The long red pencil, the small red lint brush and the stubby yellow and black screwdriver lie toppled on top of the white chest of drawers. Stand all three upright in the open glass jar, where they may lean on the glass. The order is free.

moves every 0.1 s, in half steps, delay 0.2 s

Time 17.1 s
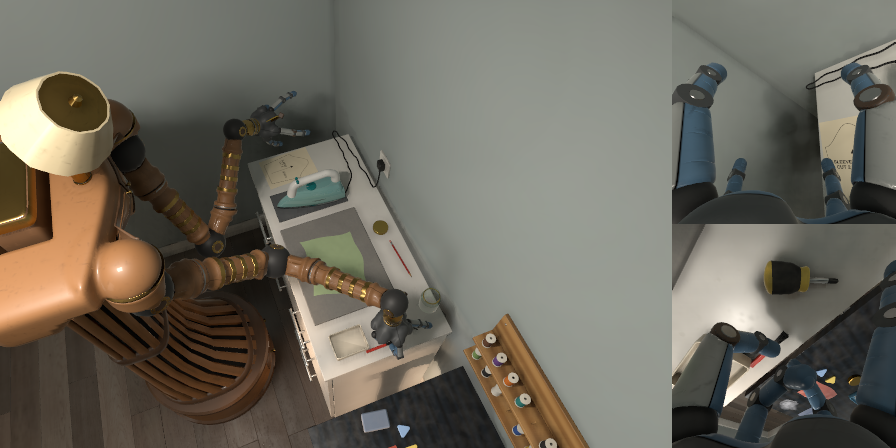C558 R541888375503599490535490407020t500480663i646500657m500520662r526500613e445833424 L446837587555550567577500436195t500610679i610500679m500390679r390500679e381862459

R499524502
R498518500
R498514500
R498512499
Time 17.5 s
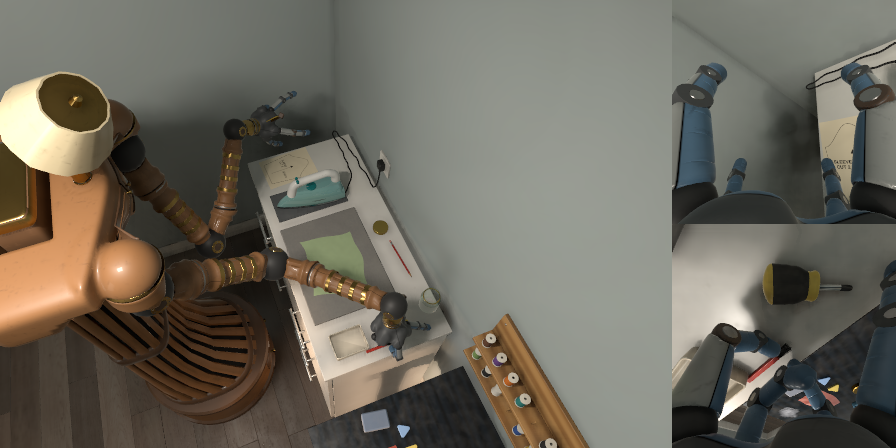C558 R541894376503599490535490407020t500480663i646500657m500520662r526500613e444835424 L446838587555550567577500436195t500610679i610500679m500390679r390500679e381862459

R498510499 L498500499
R499510496
R499508496500498500500
hold
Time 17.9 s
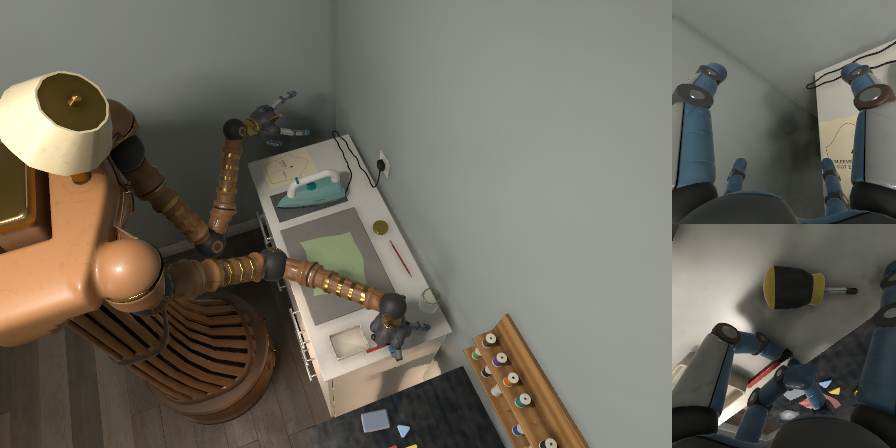C558 R541895376504600491535490407018t500482660i646500657m500520662r526500613e443835423 L446838587555550567577500436195t500610679i610500679m500390679r390500679e381862459

hold
R497502497
R498496499
R498496499 L498498499
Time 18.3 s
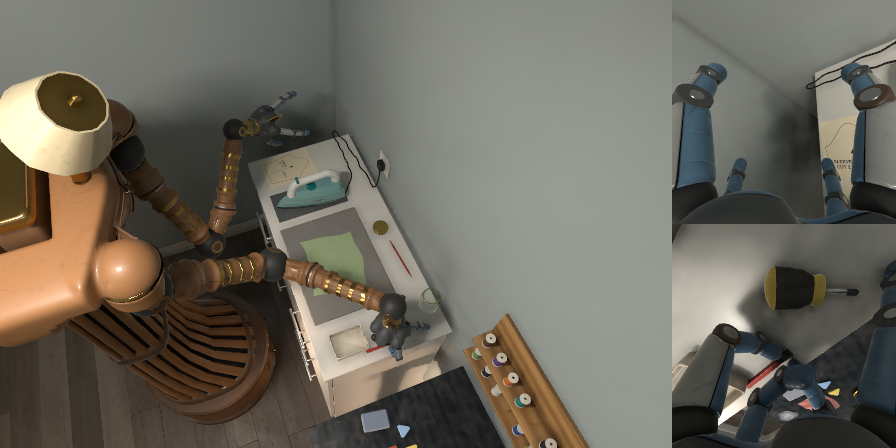C558 R541895376504600491536490407018t500482660i646500657m500520662r526500613e443835423 L446838587555550567577500436195t500610679i610500679m500390679r390500679e381862459

hold
hold
hold
Rm500496500
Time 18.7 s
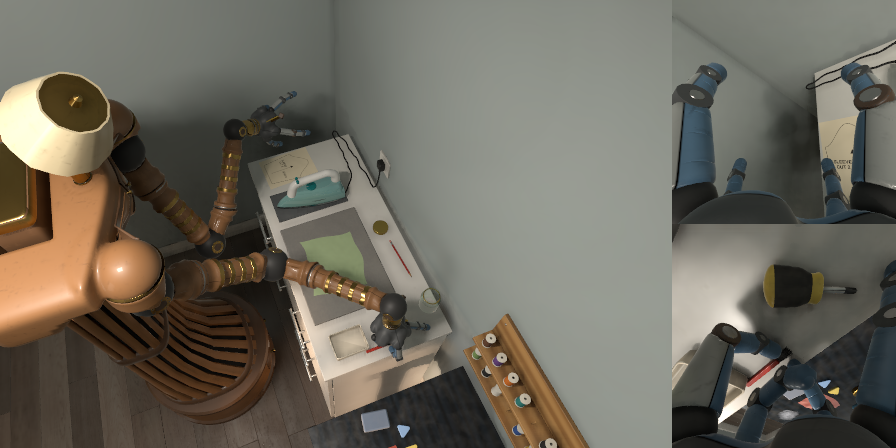C558 R541895376503600491536490407019t500481662i646500657m500520662r526500613e443835423 L446838587555550567577500436195t500610679i610500679m500390679r390500679e381862459

hold
Rm500496500
Rm500496500
Rm500496500
Rm500496500
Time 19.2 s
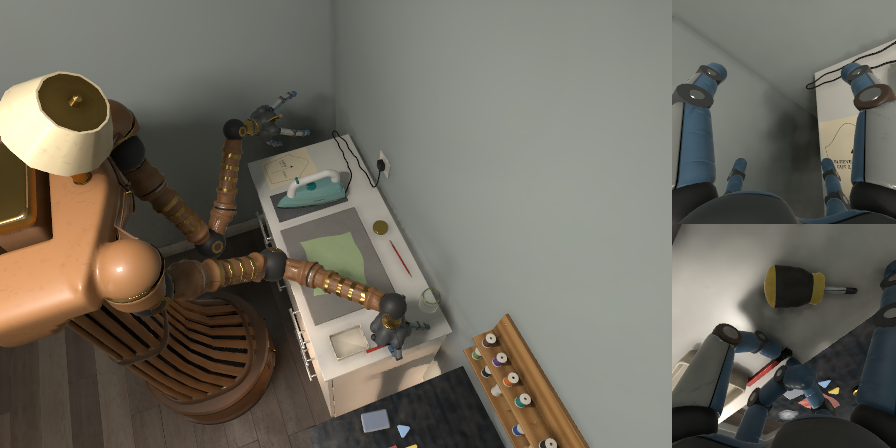C558 R541895376503600491536490407016t500481662i646500657m500516663r526500613e443835423 L446838587555550567577500436195t500610679i610500679m500390679r390500679e381862459

Rm500496500
Rm500496500
Rm500496500
Rm500496500
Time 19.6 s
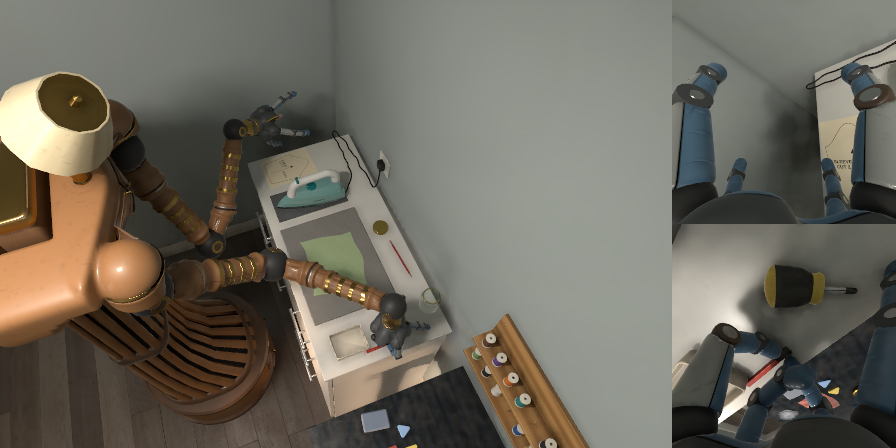C558 R541895376503600491536490407011t500481662i646500657m500512663r526500613e443835423 L446838587555550567577500436195t500610679i610500679m500390679r390500679e381862459

Rm500496500
Rm500496500
Rm500496500
Rm500496500
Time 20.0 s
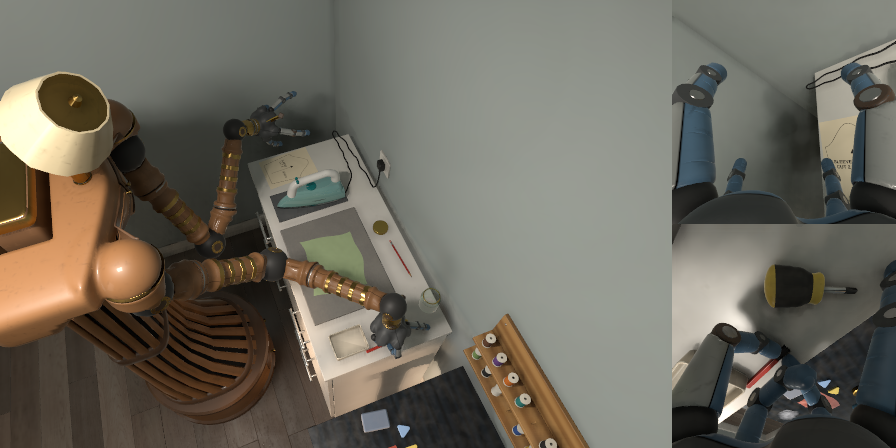C558 R541895376503600491536490407008t500481662i646500657m500509664r526500613e443835423 L446838587555550567577500436195t500610679i610500679m500390679r390500679e381862459

hold
Rm500496499
Rm500496498
R498502500
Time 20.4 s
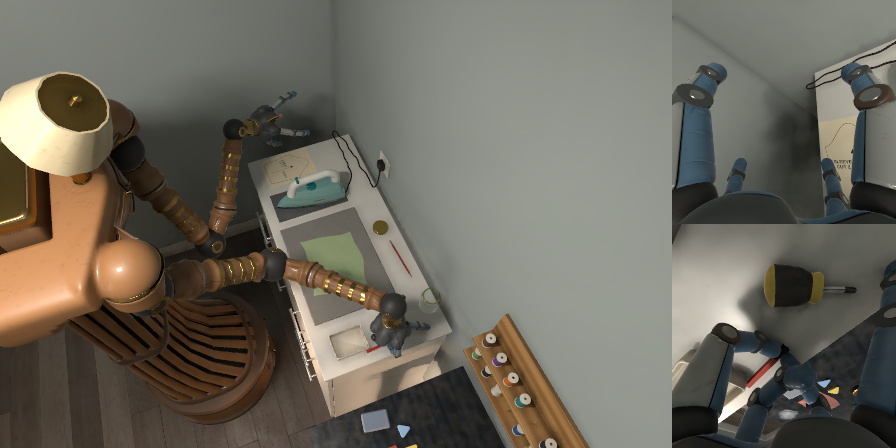C558 R541895376504600491536490407007t500480663i646500657m500506665r526500613e443835423 L446838587555550567577500436195t500610679i610500679m500390679r390500679e381862459

hold
hold
hold
Rm500497499
hold
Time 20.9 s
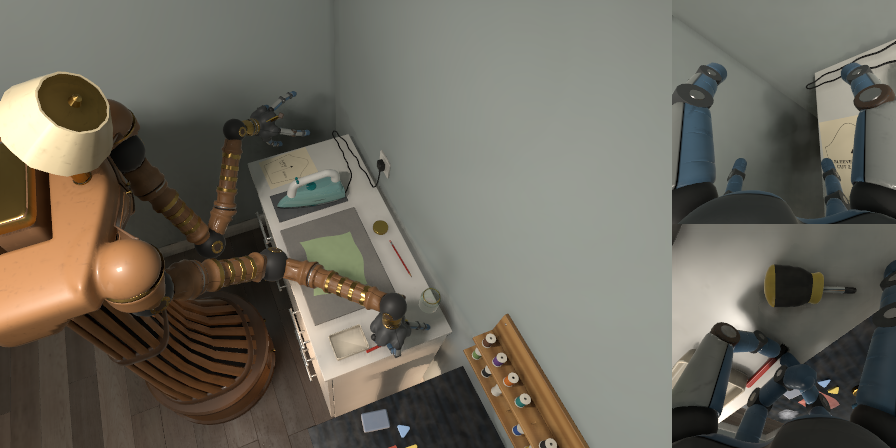C558 R541895376503600491536490407007t500479663i646500657m500506664r526500613e443835423 L446838587555550567577500436195t500610679i610500679m500390679r390500679e381862459

Rm500496499
hold
hold
hold
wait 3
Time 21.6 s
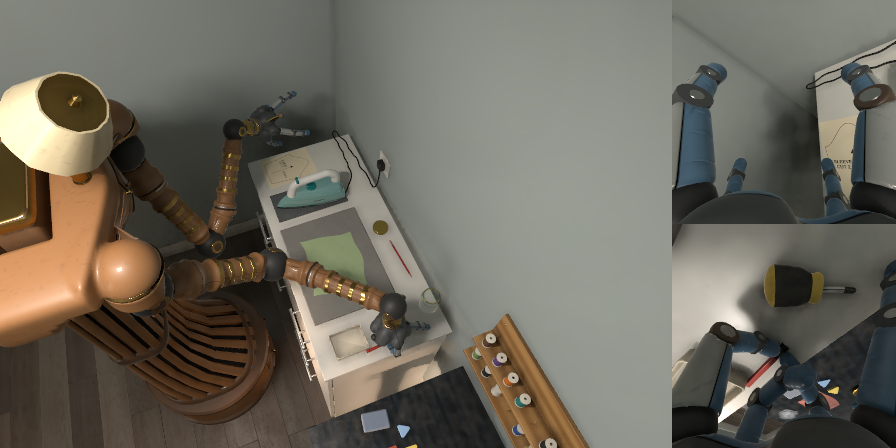C558 R541894376504600491536490407006t500479663i646500657m500505665r526500613e443835423 L446838587555550567577500436195t500610679i610500679m500390679r390500679e381862459

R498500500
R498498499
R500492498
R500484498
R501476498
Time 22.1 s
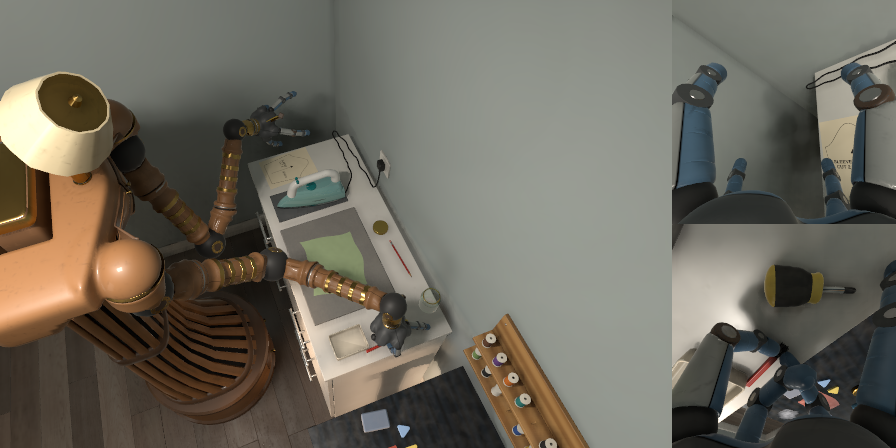C558 R541894376503600491536490407006t500478664i646500657m500504665r526500613e443835424 L446838587555550567577500436195t500610679i610500679m500390679r390500679e381862459

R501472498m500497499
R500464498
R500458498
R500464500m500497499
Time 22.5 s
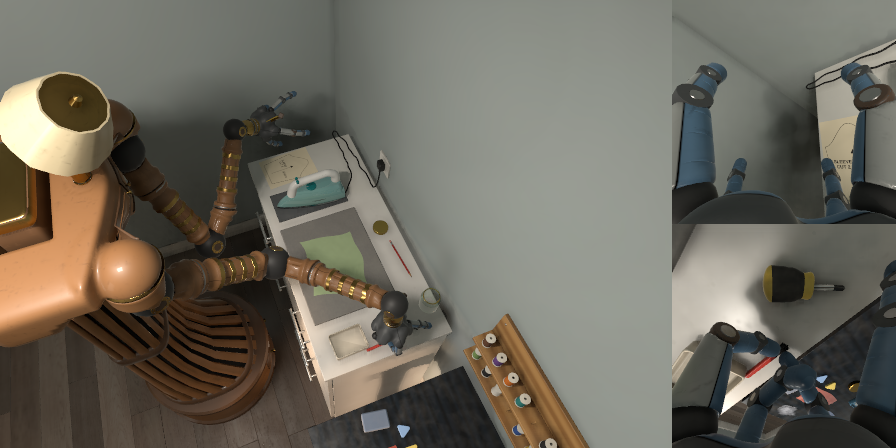C558 R542889376504600491536490407004t500479663i646500657m500503665r526500613e444834424 L446838587555550567577500436195t500610679i610500679m500390679r390500679e381862459

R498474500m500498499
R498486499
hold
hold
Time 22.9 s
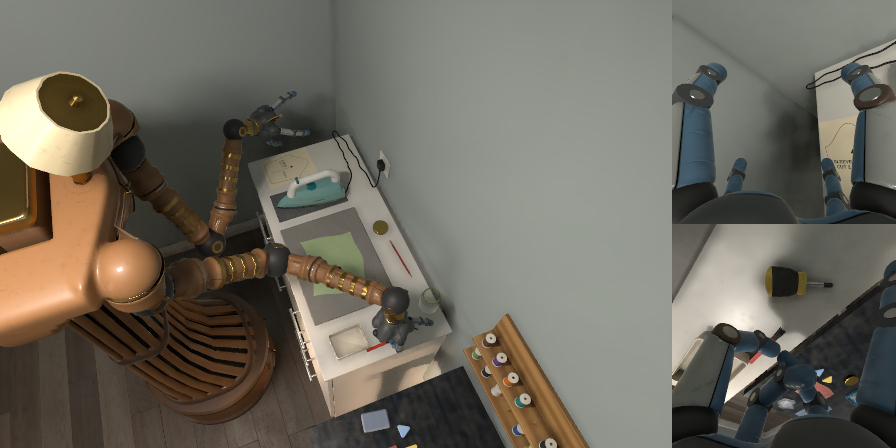C558 R542883376504600491536490407000t500480663i646500657m500500664r526500613e446831425 L446838587555550567577500436195t500610679i610500679m500390679r390500679e381862459

hold
R496498501m500514500r486500531
R496496501t500500501m500521500r423500572
R494494499m500519500r343500550
R492492500502498500500r341500513
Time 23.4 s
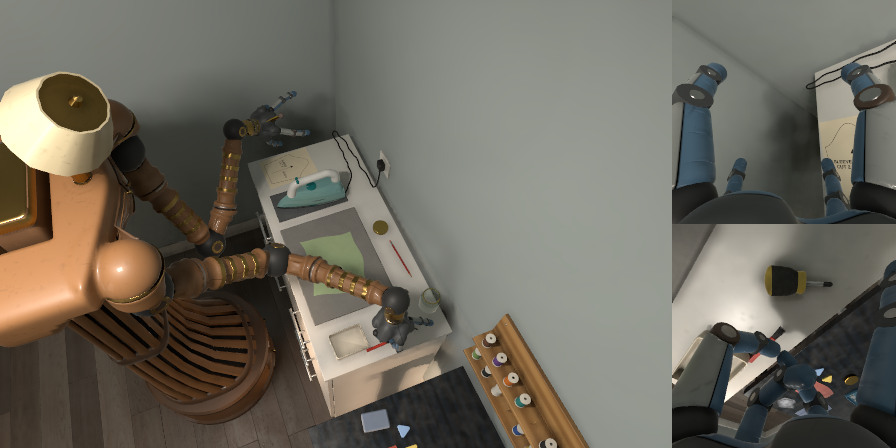C558 R542882376504600491536490407001t500480663i646500657m500501663r525500618e446831425 L446838587555550567577500436195t500610679i610500679m500390679r390500679e381862459

R488490501t500500499
R488490501t500499500
R490490500500498502500t500500499
R490492502
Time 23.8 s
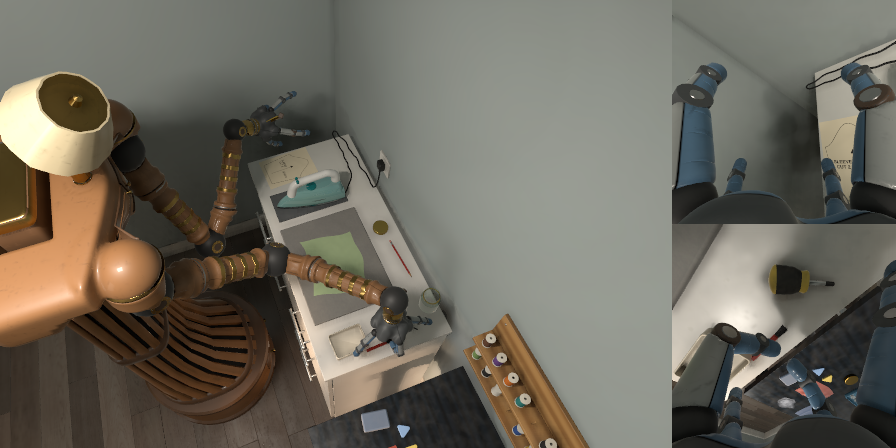C558 R540881376504600492537491408020t500480664i646500657m500520663r361500663e445831426 L446838587555550567577500436195t500610679i610500679m500390679r390500679e381862459

R490492500502498500500t500500499
R490492500502498500500
R492492500
hold
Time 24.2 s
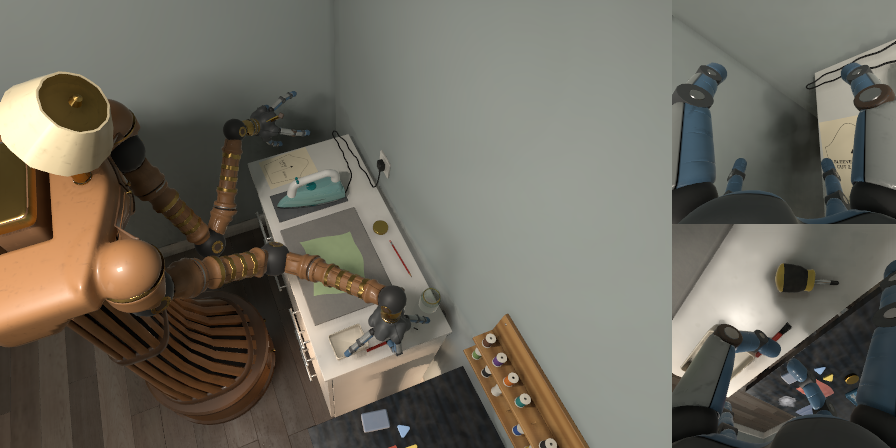C558 R539880376504600492538492408020t500480663i646500657m500520663r354500658e445832427 L446838587555550567577500436195t500610679i610500679m500390679r390500679e381862459

hold
R498498499
hold
hold
Rr497500497
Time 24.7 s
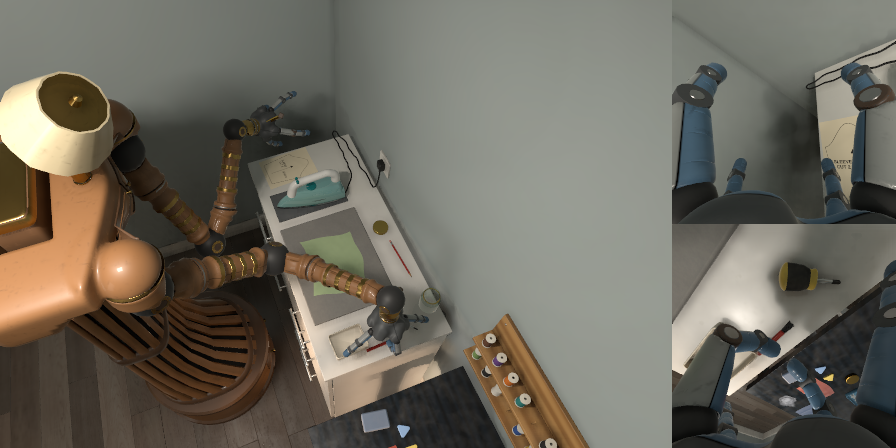C558 R538879376503600493539492408020t500480663i646500657m500520663r354500658e444832427 L446838587555550567577500436195t500610679i610500679m500390679r390500679e381862459

R498498500r507500505
Rr516500512
hold
Rr516500511
Rr517500510
Rr517500509
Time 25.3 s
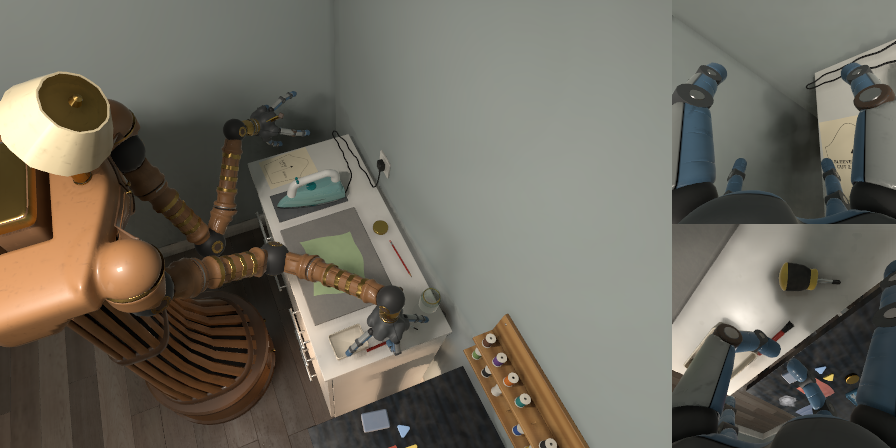C558 R538879376503600493539492408020t500480663i646500657m500520663r366500666e444832427 L446838587555550567577500436195t500610679i610500679m500390679r390500679e381862459

Rr518500508
Rr518500507
Rr518500506
Rr519500505
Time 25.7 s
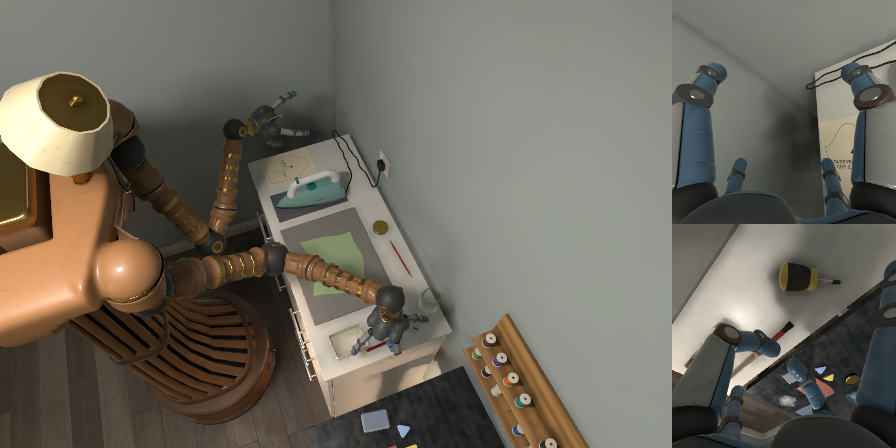C558 R538879376503600493539492408020t500480663i646500657m500520663r385500677e444832427 L446838587555550567577500436195t500610679i610500679m500390679r390500679e381862459

Rr519500504
Rr519500503
R498502499r519500502
R498506499r519500501
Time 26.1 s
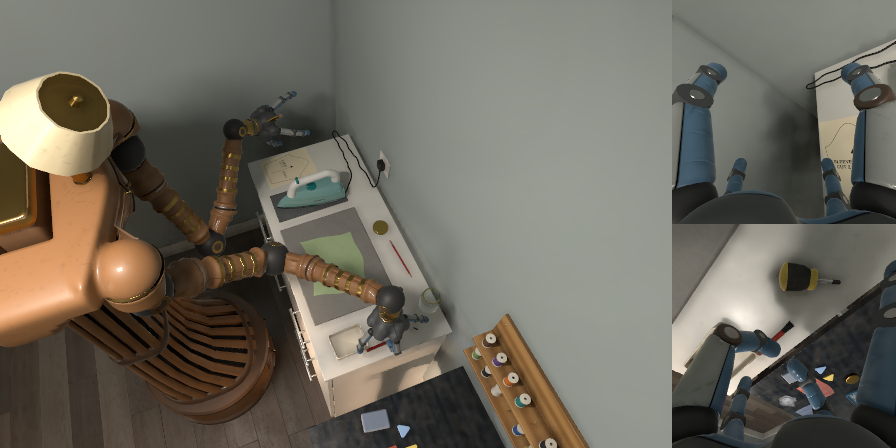C558 R538879376503600493539492408020t500480663i646500657m500520663r407500684e444832427 L446838587555550567577500436195t500610679i610500679m500390679r390500679e381862459

R498512500r519500500
R500518500500498500500r519500500
R500520500r519500499
R498520499r518500498
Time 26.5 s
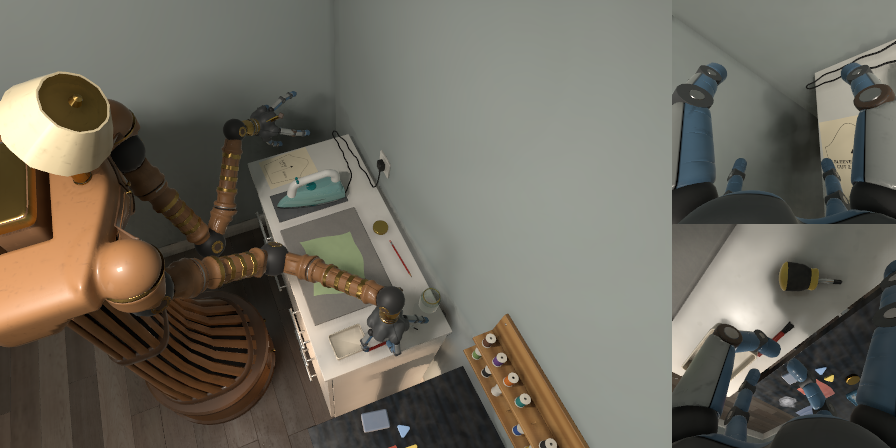C558 R538880376503600493539492408020t500480663i646500657m500520663r430500686e444832427 L446838587555550567577500436195t500610679i610500679m500390679r390500679e381862459

R498514499r518500497
R498508500r518500496
R498504500r518500495
Rr517500494
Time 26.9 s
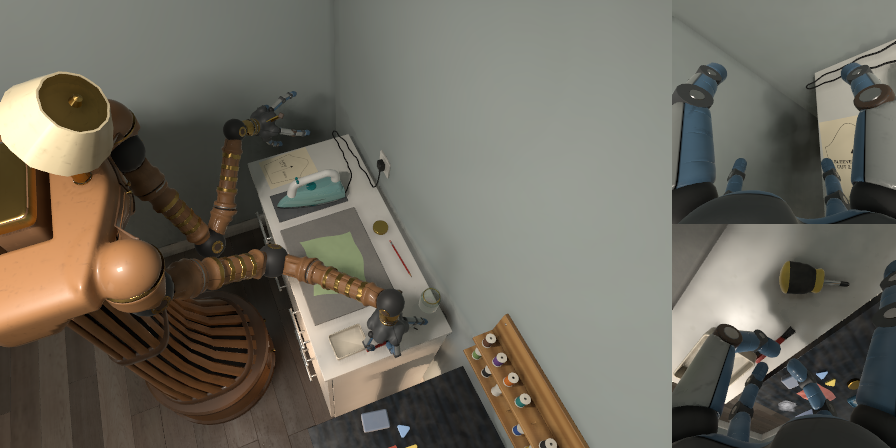C558 R538885376503600493539492408020t500480663i646500657m500520663r454500684e443834426 L446838587555550567577500436195t500610679i610500679m500390679r390500679e381862459

Rr517500493
Rr516500493
Rr516500492
Rr515500491
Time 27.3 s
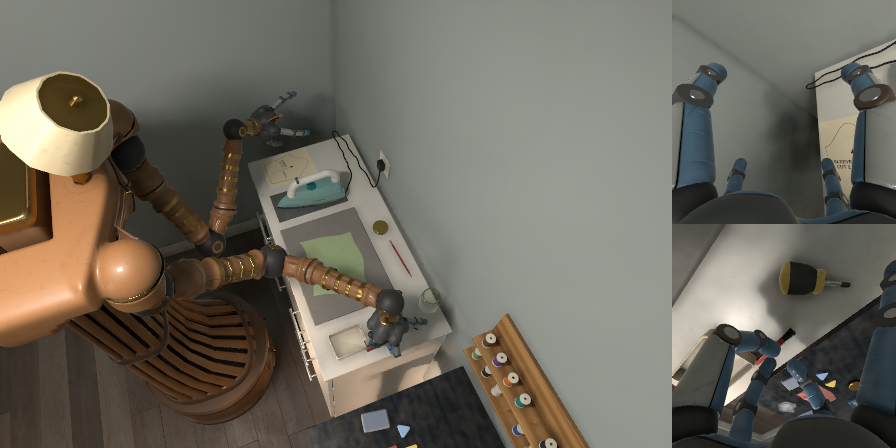C558 R538886376503600493539492408019t500481664i646500657m500520663r475500677e443834426 L446838587555550567577500436195t500610679i610500679m500390679r390500679e381862459

Rr515500490
Rr514500490
Rr514500489
Rr513500489
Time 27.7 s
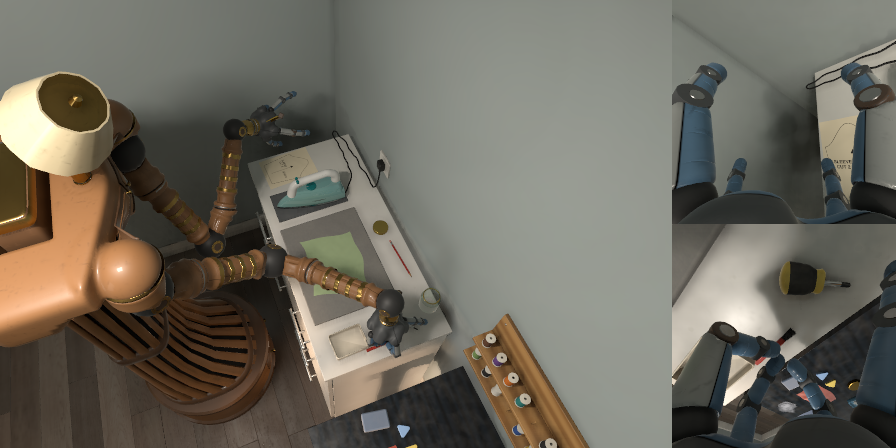C558 R538886376503600493539492408020t500480663i646500657m500520663r491500667e443834426 L446838587555550567577500436195t500610679i610500679m500390679r390500679e381862459

Rr512500488
Rr511500488
Rr511500487
Rr510500487
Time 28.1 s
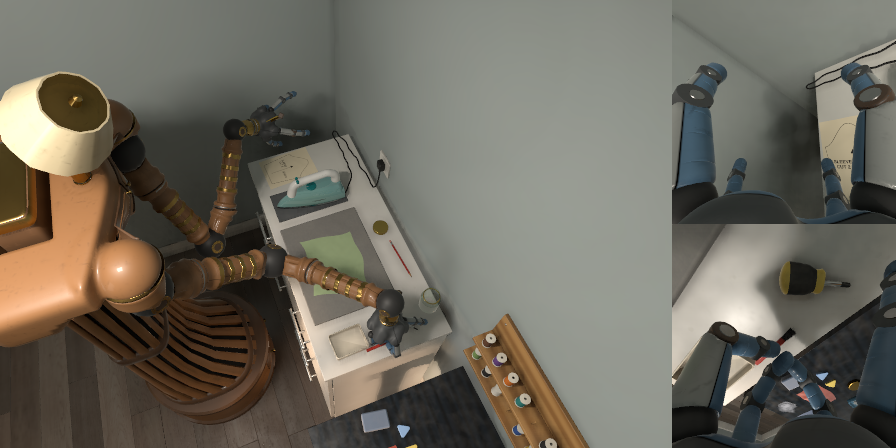C558 R538886376503600493539492408020t500480663i646500657m500520663r508500653e443834426 L446838587555550567577500436195t500610679i610500679m500390679r390500679e381862459

Rr509500486
R498502499r508500486
R498506499r508500486
R500514500r506500487
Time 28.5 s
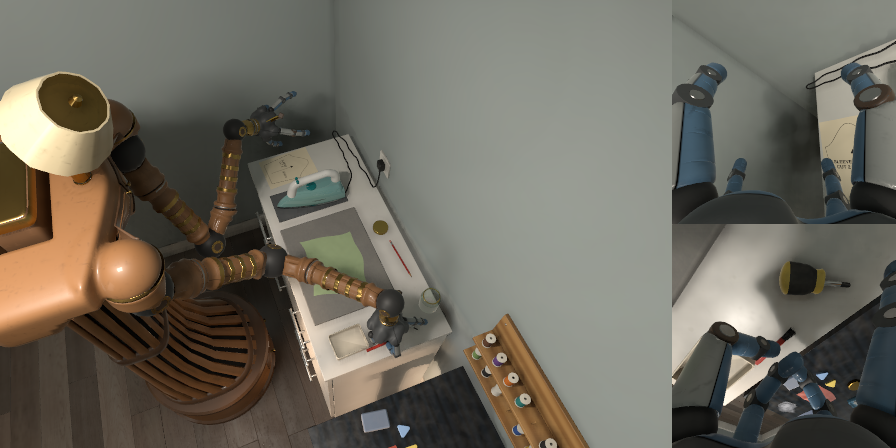C558 R538886376503600493539492408020t500480663i646500657m500520663r520500637e443834426 L446838587555550567577500436195t500610679i610500679m500390679r390500679e381862459

R500522500r504500489
R498526499r501500492
R498524499r500500493
R498520500r499500494
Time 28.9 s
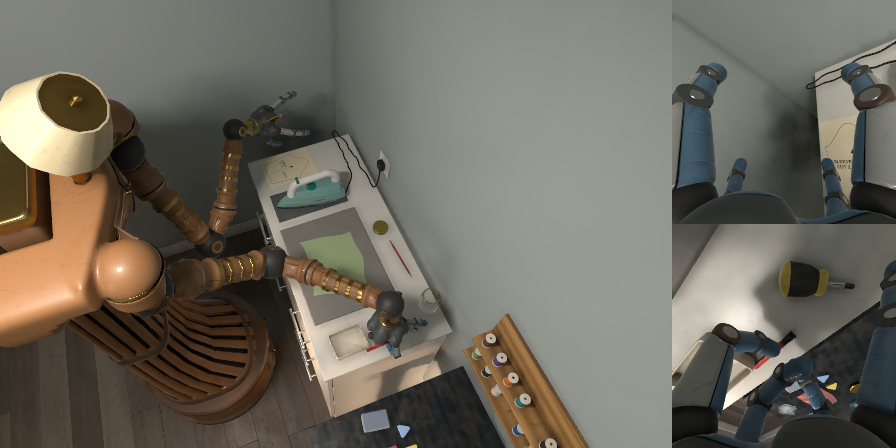C558 R538889376503600493539492408020t500480663i646500657m500520663r527500623e443835425 L446838587555550567577500436195t500610679i610500679m500390679r390500679e381862459

R498516500r499500494
R498510500
R498506499r500500498
hold
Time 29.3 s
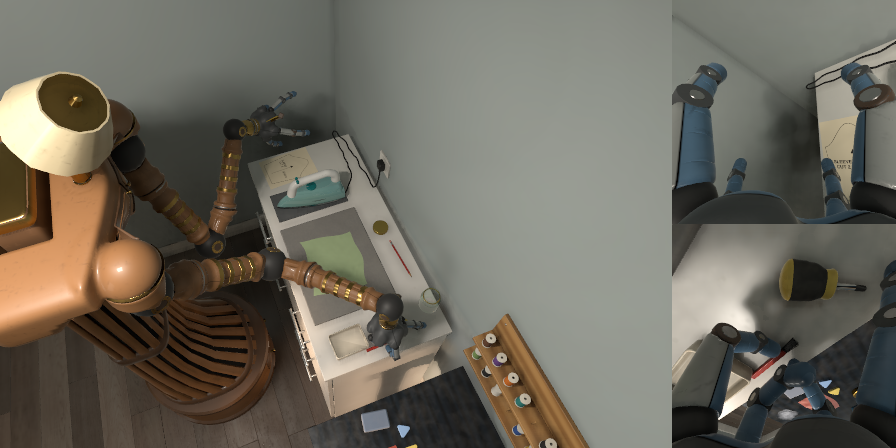C558 R538894376503600493540492408020t500480663i646500657m500520663r526500614e441836424 L446838587555550567577500436195t500610679i610500679m500390679r390500679e381862459

hold
hold
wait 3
Rm500496500
hold
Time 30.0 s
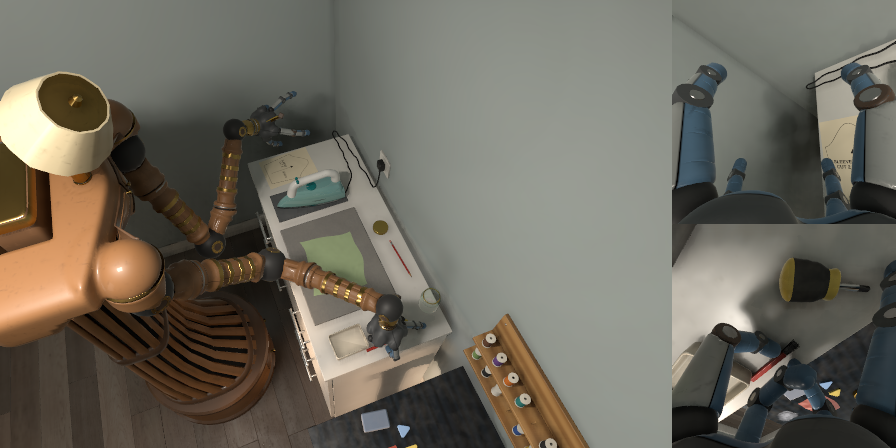C558 R538895376503600493539492408020t500480663i646500657m500520663r526500613e441837424 L446838587555550567577500436195t500610679i610500679m500390679r390500679e381862459

hold
Rm500496500
Rm500496500
Rm500496500
Rm500496500
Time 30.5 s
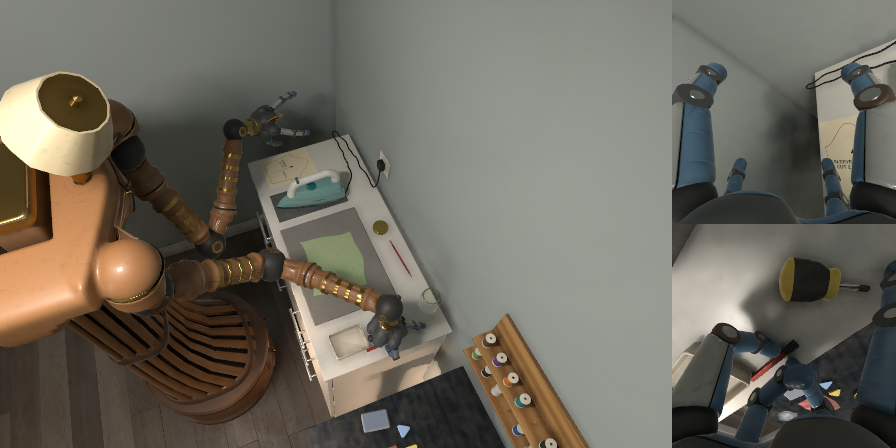C558 R538895376503600493539492408016t500480663i646500657m500516663r526500613e441837424 L446838587555550567577500436195t500610679i610500679m500390679r390500679e381862459

Rm500496500
Rm500496500
Rm500496500
Rm500496500
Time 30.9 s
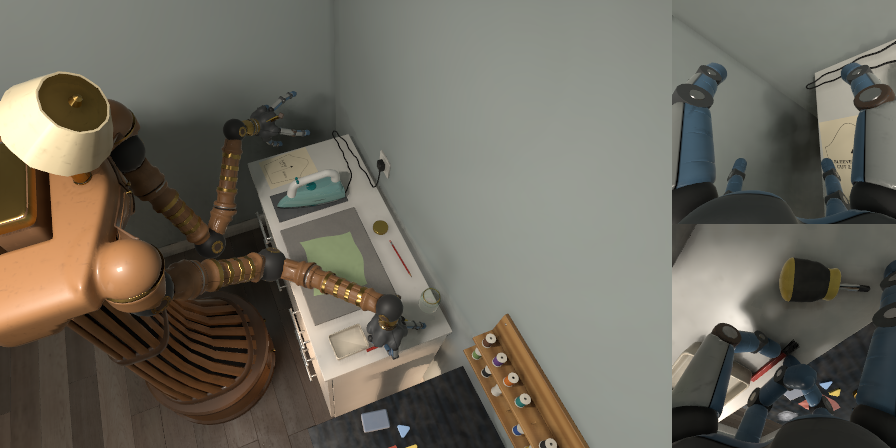C558 R538895376503600493539492408011t500480663i646500657m500511663r526500613e441837424 L446838587555550567577500436195t500610679i610500679m500390679r390500679e381862459

Rm500496500
Rm500496500
R498500500
R498502500m499496499
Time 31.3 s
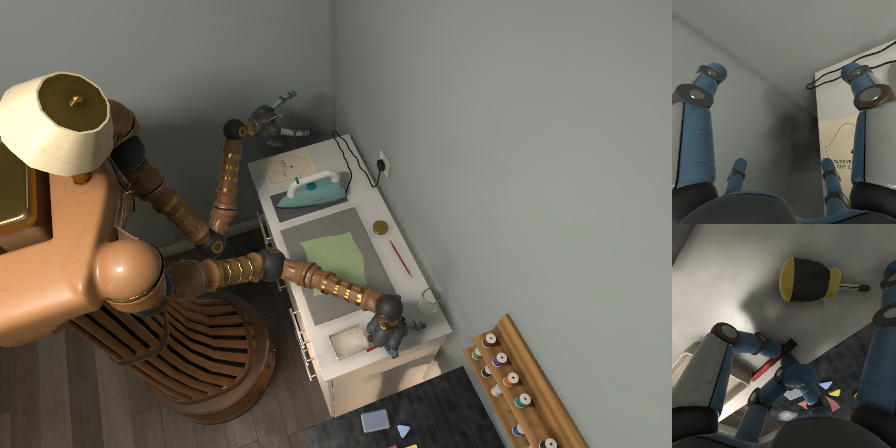C558 R538895376503600493539492408007t500480663i646500657m500507664r526500613e441837424 L446838587555550567577500436195t500610679i610500679m500390679r390500679e381862459

Rm499495498
R498504500m499496498
hold
Rm500497499
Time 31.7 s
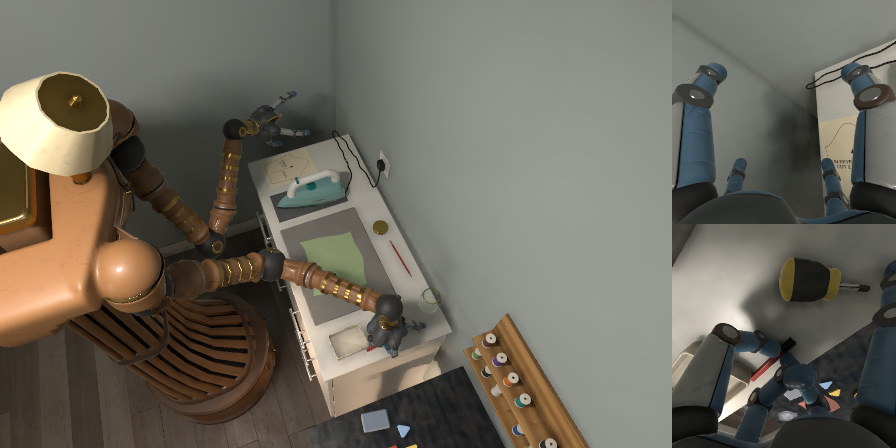C558 R538895376503600493539492408005t500480663i646500657m500505664r526500613e441837424 L446838587555550567577500436195t500610679i610500679m500390679r390500679e381862459

hold
hold
hold
hold
hold
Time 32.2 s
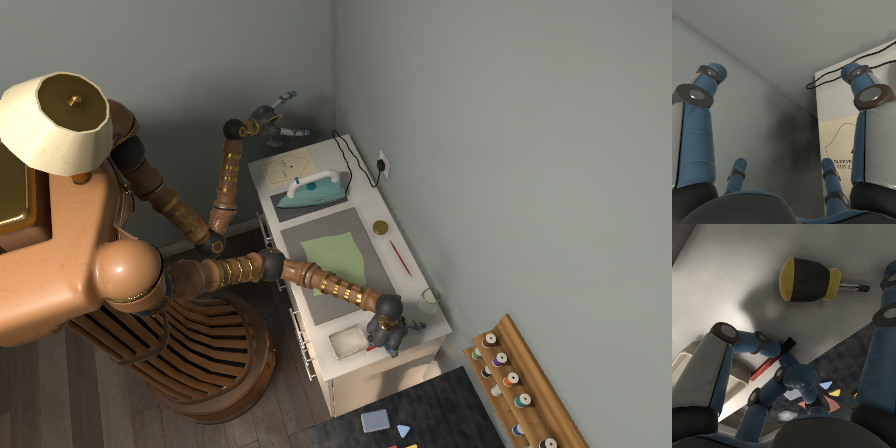C558 R538895376503600493539492408006t500479663i646500657m500505664r526500613e441836424 L446838587555550567577500436195t500610679i610500679m500390679r390500679e381862459

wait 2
R498502499
hold
R500498498
R500494498
R501490498
